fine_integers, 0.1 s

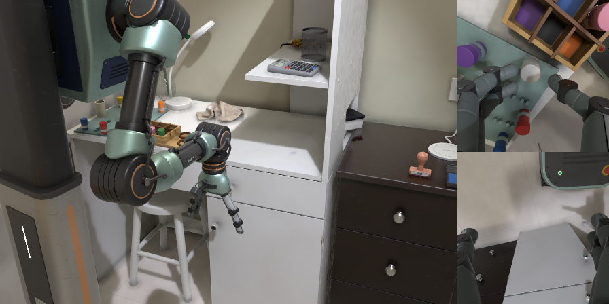R 204 -260 762, 0 0 -100, 0 100 0, 126, tips 0 -75 146, 12 74 147, -12 74 147. L 519 345 826, 0 0 -100, -77 -64 0, 34, tips 0 26 146, 12 -25 146, -12 -25 147. Base. Camera -643 -900 1462, 74 52 -43, 57 -82 -2
20395,-25989,76234,-4,-31407,0,12610,0,-7488,14559,1152,7364,14674,-1152,7364,14674,51912,34538,82615,28454,-13294,7,3429,0,2629,14550,1151,-2504,14642,-1152,-2514,14679,0,0,0

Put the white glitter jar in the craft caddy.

20395,-25974,76240,-3,-31407,7,12610,0,-7487,14560,1151,7360,14675,-1152,7360,14675,51995,34556,81413,28453,-13294,8,2860,0,2229,14550,1152,-2104,14641,-1151,-2014,14679,8,9,3
